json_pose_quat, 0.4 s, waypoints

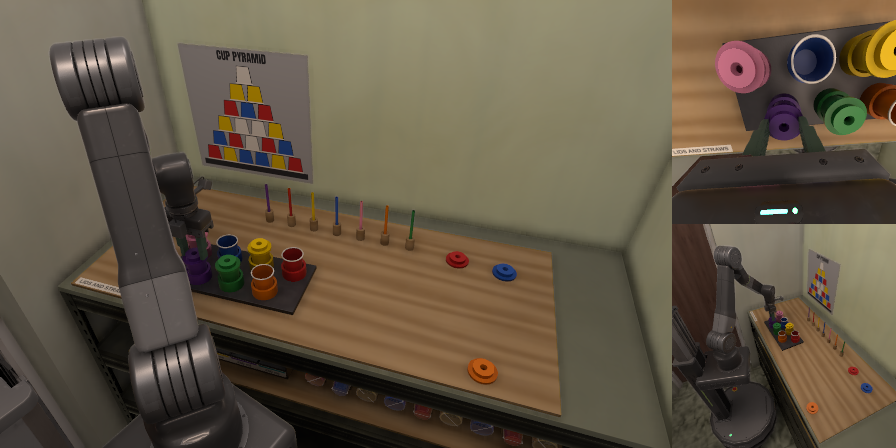R 354 344 101, 0 0 -100, 29 -96 0, 41. Base. Camera -145 -439 826, 65 47 -60, 58 -82 -1
{"arm": {"position": [0.354, 0.344, 0.101], "rotation": [0.001, -0.989, -0.146, 0.000], "gripper": 0.041}, "base": [0.000, 0.000, 0.000]}

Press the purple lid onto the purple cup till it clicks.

{"arm": {"position": [0.353, 0.343, 0.084], "rotation": [0.000, -0.989, -0.146, 0.000], "gripper": 0.035}}
